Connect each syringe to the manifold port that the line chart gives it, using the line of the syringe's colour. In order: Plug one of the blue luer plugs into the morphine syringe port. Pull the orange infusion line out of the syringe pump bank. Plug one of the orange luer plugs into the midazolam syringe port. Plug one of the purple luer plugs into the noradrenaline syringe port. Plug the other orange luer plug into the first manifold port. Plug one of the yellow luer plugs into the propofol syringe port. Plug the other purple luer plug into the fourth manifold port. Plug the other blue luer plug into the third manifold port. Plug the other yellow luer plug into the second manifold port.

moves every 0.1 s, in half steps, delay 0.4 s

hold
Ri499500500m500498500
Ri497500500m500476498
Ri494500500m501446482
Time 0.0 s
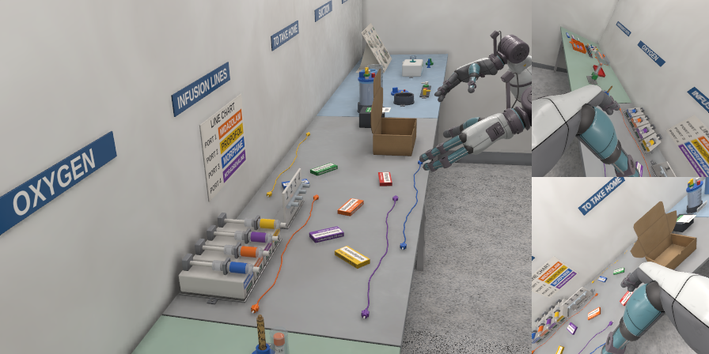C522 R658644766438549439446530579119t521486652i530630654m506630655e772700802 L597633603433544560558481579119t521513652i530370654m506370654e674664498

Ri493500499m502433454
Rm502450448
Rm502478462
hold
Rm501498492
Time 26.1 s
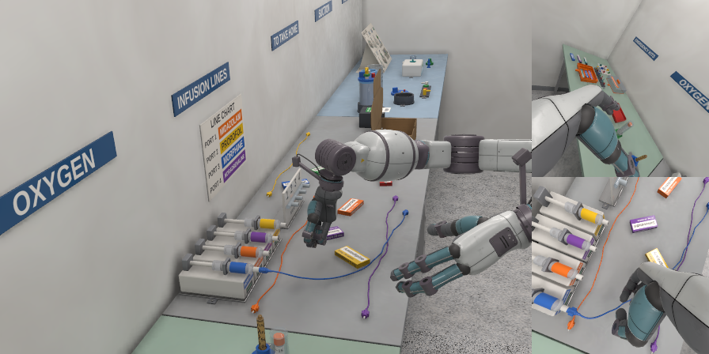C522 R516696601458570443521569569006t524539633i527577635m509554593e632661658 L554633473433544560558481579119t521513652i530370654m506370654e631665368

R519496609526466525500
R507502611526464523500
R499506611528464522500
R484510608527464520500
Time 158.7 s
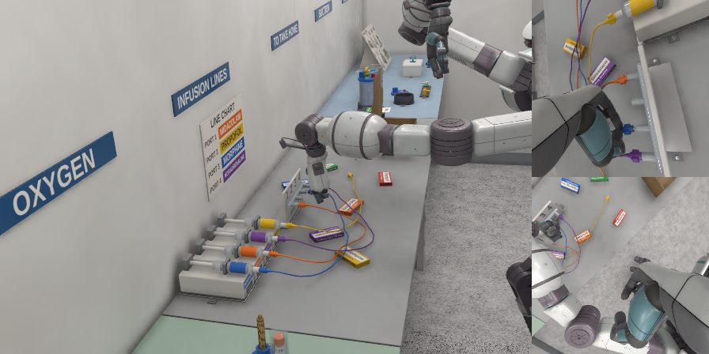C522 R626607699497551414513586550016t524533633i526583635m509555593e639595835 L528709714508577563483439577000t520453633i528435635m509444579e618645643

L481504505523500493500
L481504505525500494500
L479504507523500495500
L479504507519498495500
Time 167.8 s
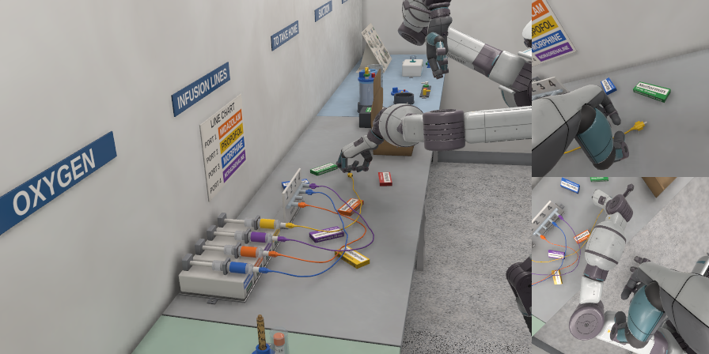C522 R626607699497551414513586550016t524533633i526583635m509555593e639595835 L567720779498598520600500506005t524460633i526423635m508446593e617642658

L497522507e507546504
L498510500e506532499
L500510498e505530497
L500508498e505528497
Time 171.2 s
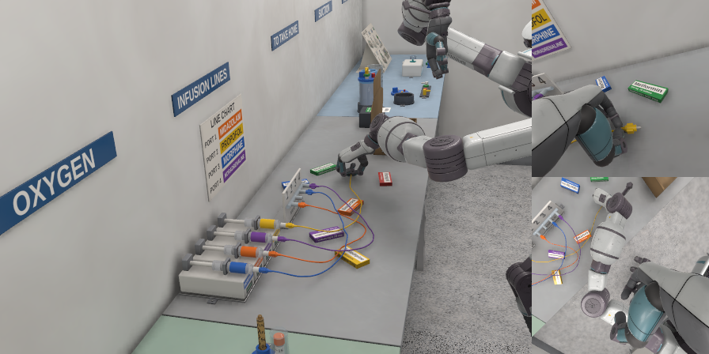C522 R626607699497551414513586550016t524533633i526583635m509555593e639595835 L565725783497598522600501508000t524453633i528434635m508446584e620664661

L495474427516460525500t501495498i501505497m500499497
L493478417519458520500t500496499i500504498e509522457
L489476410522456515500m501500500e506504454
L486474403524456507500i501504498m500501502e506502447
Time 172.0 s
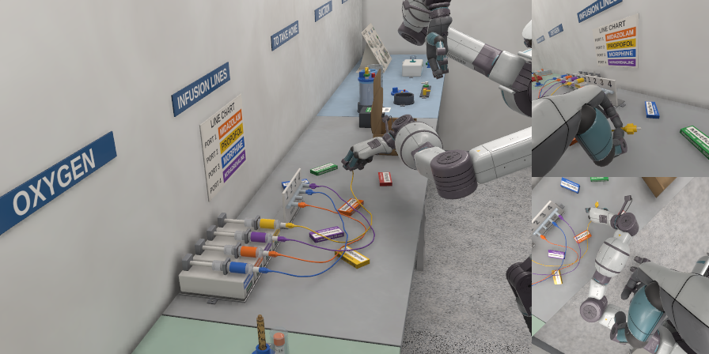C522 R626606699497551414513586550016t524533633i526583635m509555593e639595835 L561708759452583529577523560000t524453633i528434636m509445581e622672647

L460496390520458479500e515518460
L458500397516460474500e512510471
L456504406513464468500e505502485
L455506414506466466500e492474494
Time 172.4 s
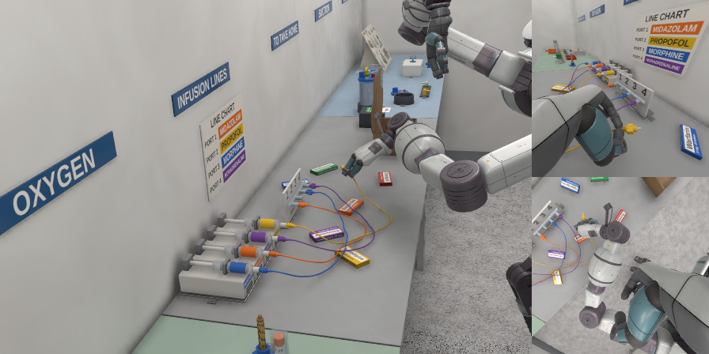C522 R626607699497551414513586550016t524533633i526583635m509555593e639595835 L556704735448580529555505584000t524453633i528434636m509445583e625676634

L458508424502468463500e480438501
L455504437495470460500e470414519
L451508450492472459500e467414543
L448512471492478465500e469426563
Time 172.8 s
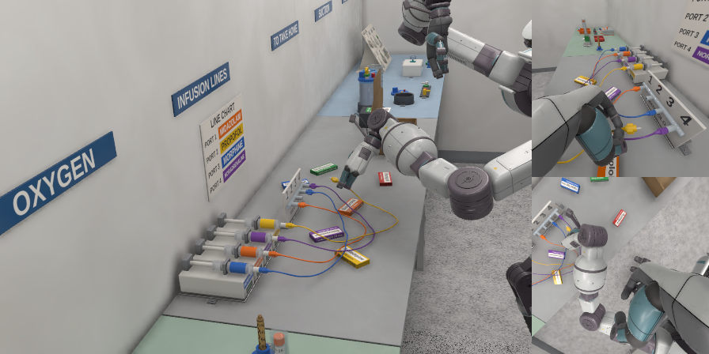C522 R626607699497551414513586550016t524533633i526583635m509555593e639595835 L547705713457587525527486595000t524453633i528434636m509445583e628679627

L447512492492484475500e474438576
L454510505495492487500e479452569
L463508511e488464546
L479506507e495482522
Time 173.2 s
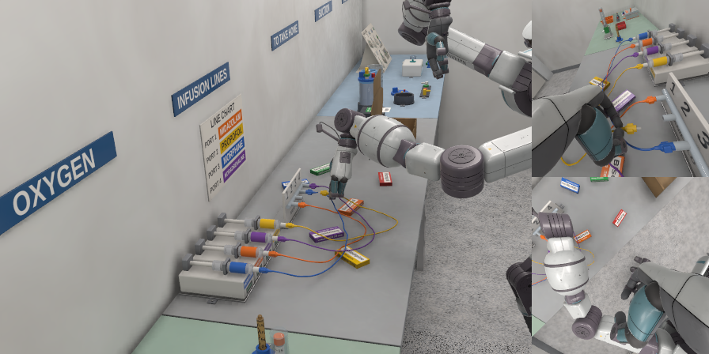C522 R626607699497551414513586550016t524533633i526583635m509555593e639595835 L539706701477596517503484599000t524453633i528434636m509445583e623663630

hold
hold
hold
L498500500500496502500t500497498i500503498
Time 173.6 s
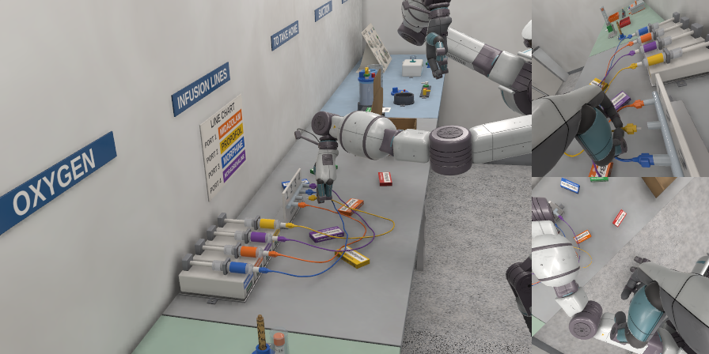C522 R626607699497551414513586550016t524533633i526583635m509555593e639595835 L529709700488599512494487599000t524453633i528434636m509445583e618652644

L499502502501492504500
L499502502501490506500
L498500500501492506500
L496500501
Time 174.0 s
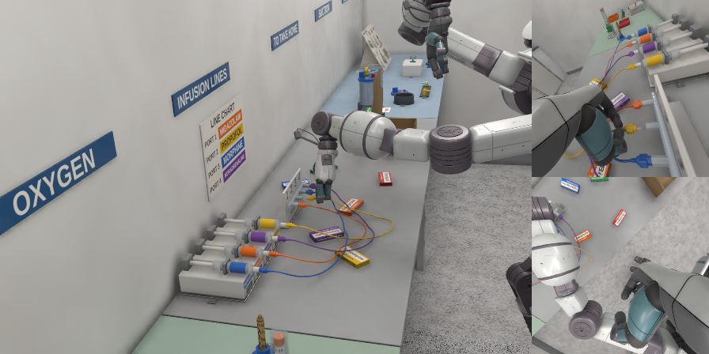C522 R626607699497551414513586550016t524533633i526583635m509555593e639595835 L528709700487598512494487599000t524453633i528434636m509445583e618652645

L494502501
hold
hold
hold
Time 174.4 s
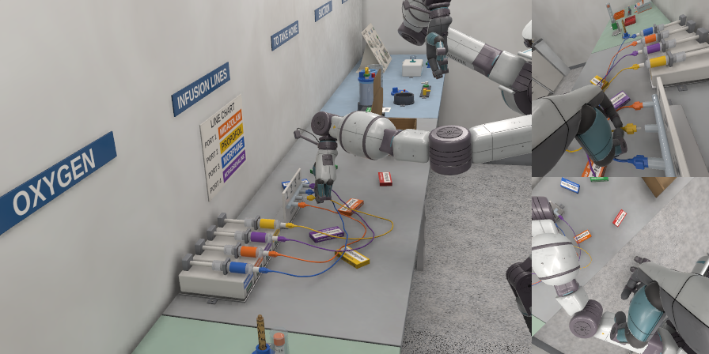C522 R626607699497551414513586550016t524533633i526583635m509555593e639595835 L528709701483598512488486598000t524453633i528434636m509445583e618652645

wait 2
L498500500500500502500
L496500501501500504500
L494500501501500504500
L492500502
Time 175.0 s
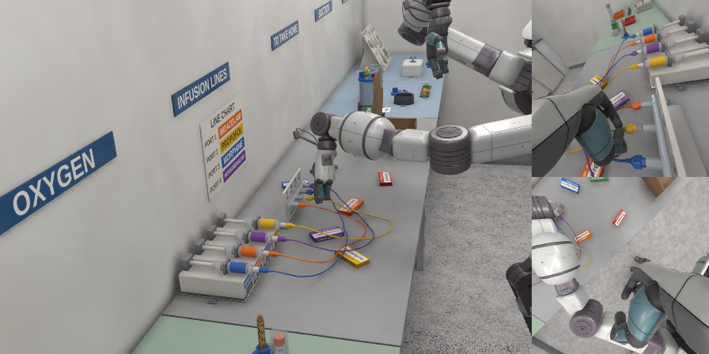C522 R626607699497551414513586550016t524533633i526583635m509555593e639595835 L527709701483598512488486598000t524453633i528434636m509445583e618653646

L491500504
L489500505
Lt501497499i501504498
Li501505498
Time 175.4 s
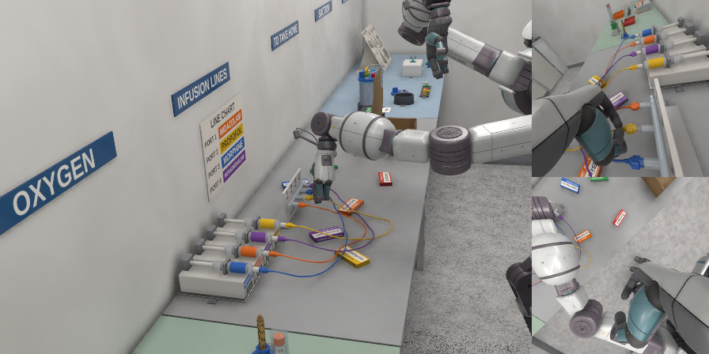C522 R626607699497551414513586550016t524533633i526583635m509555593e639595835 L526709701481597512489485598000t524453633i528434636m509445583e618653646

Lt502496499m500500498
Lt502496498i501506497m500500497
L494500501t502495498
L490502502500502502500i501507497m500499497
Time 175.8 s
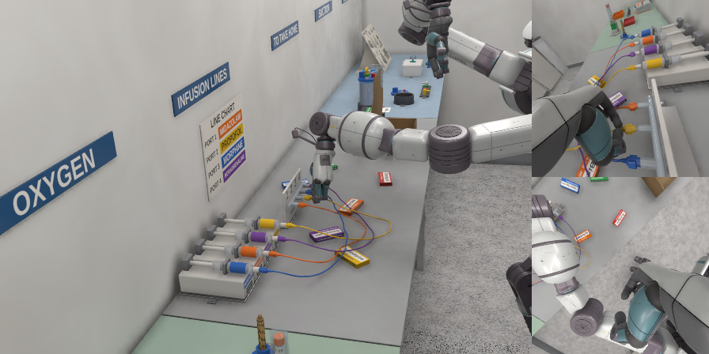C522 R626606699497551414513586550016t524533633i526583635m509555593e639595835 L525709701481597512489485598000t522453633i528433636m509445583e618653647

L485502506501504504500
L482504504497504507500i501506497
L482504504496502507500
L483502506491502506500
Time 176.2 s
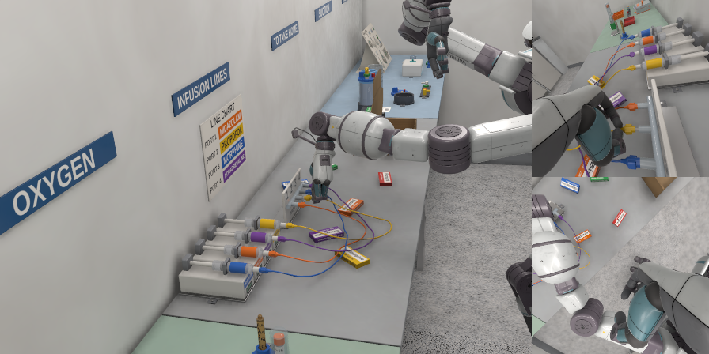C522 R626607699497551414513586550016t524533633i526583635m509555593e639595835 L525709701480597512489485598000t522453633i528434636m509445581e618653647

L482500510487500505500t506494498i501506497
L482500510485500506500
L484502510485500506500
L486502509487500505500
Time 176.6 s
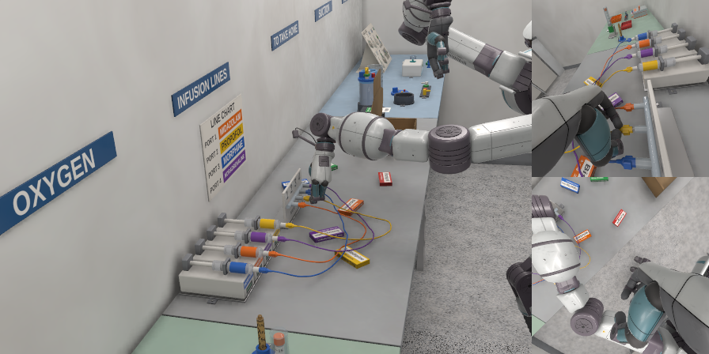C522 R626606699497551414513586550016t524533633i526583635m509555593e639595835 L522710701477597511491487599000t518452633i528434636m509444579e618653648

L485502508488502503500
L489502505492502502500
L495502503
L502502501e502492489
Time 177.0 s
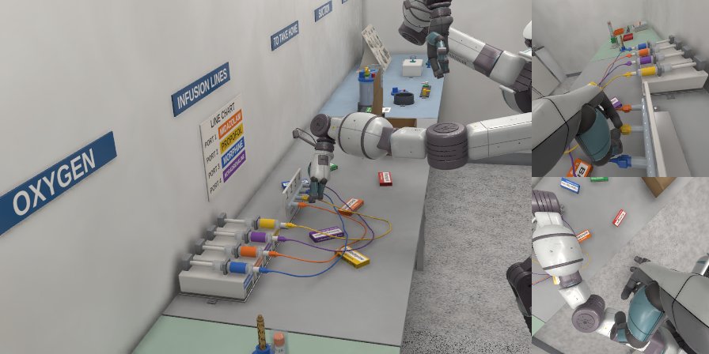C522 R627606699497551414513586550016t524533633i526583635m509555593e639595835 L521709702473596501492497600000t517451633i527433636m509444579e618652653

L510502500
L512502497
L512500497
hold
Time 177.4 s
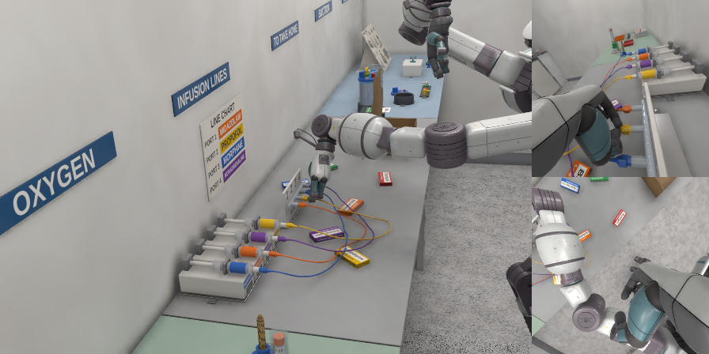C522 R626606699497551414513586550016t524533633i526583635m509555593e639595835 L521709702472596497492501600000t518451633i527433636m509444579e618652655

L506500501
hold
hold
L500498500
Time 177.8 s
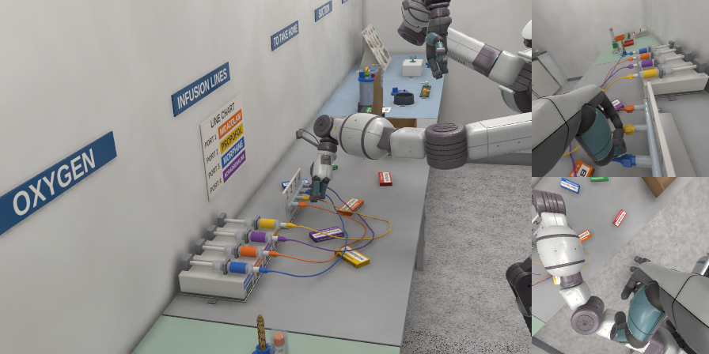C522 R626607699497551414513586550016t524533633i526583635m509555593e639595835 L523709701472596497492501600000t523454635i528435635m509444579e618651652

hold
hold
L502500500
L500500500
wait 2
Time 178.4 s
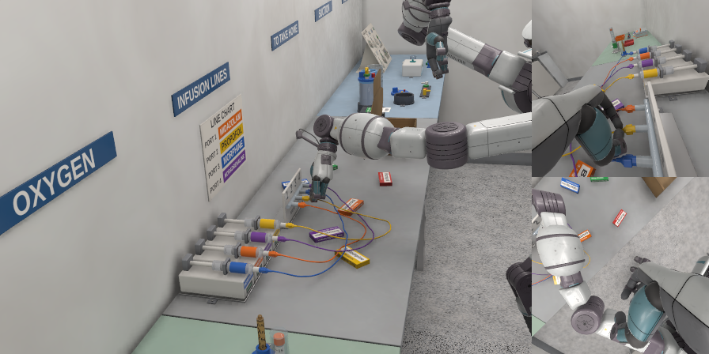C522 R626607699497551414513586550016t524533633i526583635m509555593e639595835 L523709701472596497492501600000t523454635i528435635m509444579e618651652

hold
Li501506497
Lt502494496i501504497m500501501
Lt501499497i500497499m500501506
Lt501505499i499490500m499501510
Lt501507499i499488500m499498509
Lt501507500i499490501m500500508
Lt500505500i499496500m500501505
Lt500504500
hold
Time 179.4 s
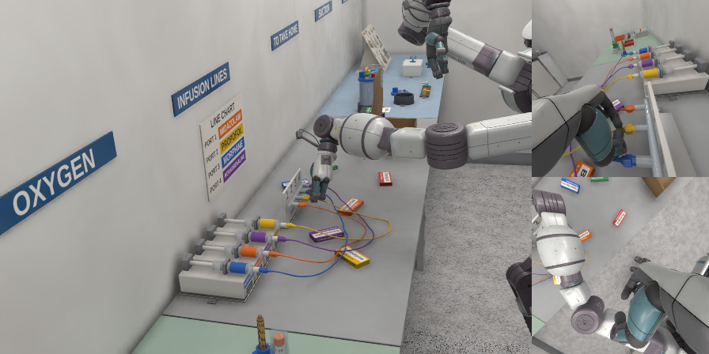C522 R626607699497551414513586550016t524533633i526583635m509555593e639595835 L523709701472596497492501600000t523455633i528432635m509445584e618651652

Lt500504501
hold
L507494503
L515484503
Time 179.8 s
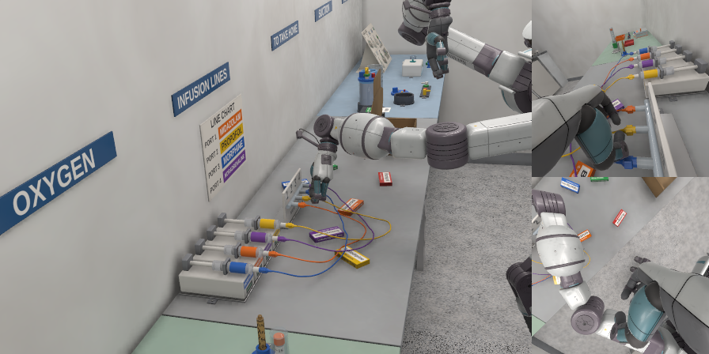C522 R626607699497551414513586550016t524533633i526583635m509555593e639595835 L523709701472596497492501600005t524460632i526423635m508446593e618651652

L524470498t500501500
L534454494t500498500
L549442489e501456452
L566434485t500498500e504430439
L579430480e508412437
